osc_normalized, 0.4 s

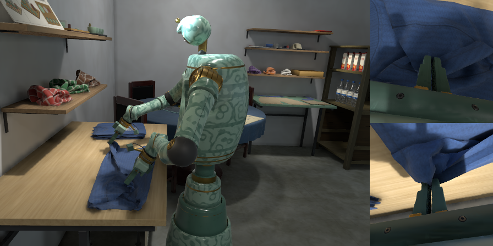R 512 -251 860, 58 5 -81, -6 100 2, 5. L 343 217 854, 58 0 -82, 1 -100 1, 4. Base. Camera 173 1282 1397, -5 -96 -26, -100 4 5

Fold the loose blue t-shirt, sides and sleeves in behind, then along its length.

[-0.031, 0.002, -0.048, 0.000, 0.000, 0.000, 0.89, -0.035, -0.003, -0.045, 0.000, 0.000, 0.000, 0.88, 0.000, 0.000, 0.000]
